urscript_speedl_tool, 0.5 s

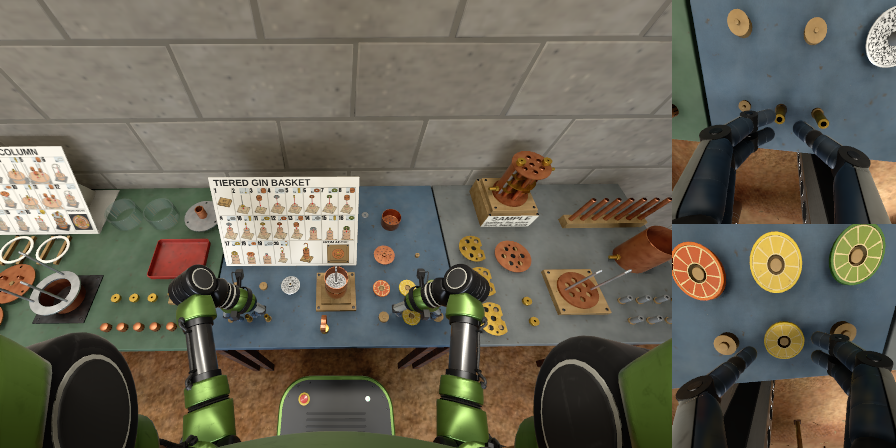R 220 865 241, 1 100 0, 100 -1 1, 60, tips 0 -39 145, 12 38 147, -12 38 147. L -247 853 235, -4 100 0, 100 4 2, 19, tips 0 19 146, 12 -17 147, -12 -17 147. Base. Head 0 58. Camera 912, 0 85 53, 100 0 0

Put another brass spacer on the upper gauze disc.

speedl(in_tool([0.000, 0.000, 0.000, 0.00, 0.00, 0.00]), a=5) # right
rq_move(133) # right
set_thumb([0.000, 0.000, 0.000]) # right
set_index([0.000, 0.000, 0.000]) # right
set_middle([0.000, 0.000, 0.000]) # right
speedl(in_tool([0.001, 0.000, 0.001, 0.00, 0.00, 0.00]), a=5) # left
rq_move(216) # left
set_thumb([0.000, 0.000, 0.000]) # left
set_index([0.000, 0.000, 0.000]) # left
set_middle([0.000, 0.000, 0.000]) # left
set_base([0.000, 0.000, 0.000])
set_head([0.00, 0.00])
